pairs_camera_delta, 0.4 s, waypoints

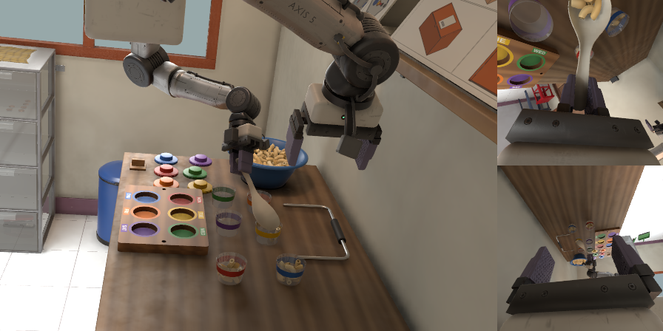R 113 -17 858, -18 74 65, -98 -6 -20, 94. L -19 7 1475, -3 95 -30, 70 -19 -69, 18. Base. Camera 775, 13 -91 -39

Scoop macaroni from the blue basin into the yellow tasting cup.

R: position x=+0 y=+0 z=+0 | L: position x=+25 y=-13 z=+44 rotation rx=-17.9 ry=-6.2 rz=+7.8 grip=-18
